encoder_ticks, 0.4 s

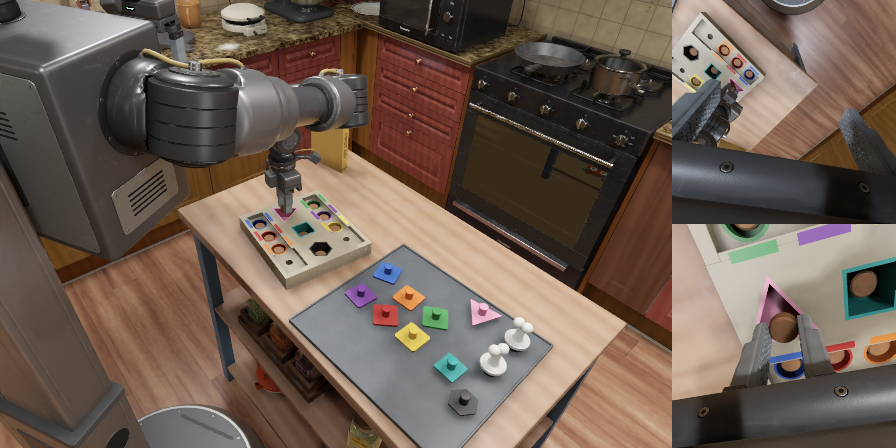R joints 73 13 -104 74 -69 -11 7, 527 -123 66, -1 0 -100, -58 -81 1, 26. L joints 136 5 -92 125 -61 37 -141, 315 16 490, 0 0 -100, 0 100 0, 110. Torso joints 914. Base. Camera -353 -615 832, 72 28 -64, 38 -92 2
2873,2192,869,2891,1265,1917,2129,26,3595,2102,997,3471,1354,2471,447,110,914,0,0,2048

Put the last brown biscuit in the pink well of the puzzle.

2871,2185,868,2879,1269,1917,2124,24,3595,2103,997,3472,1354,2471,447,110,914,0,0,2048
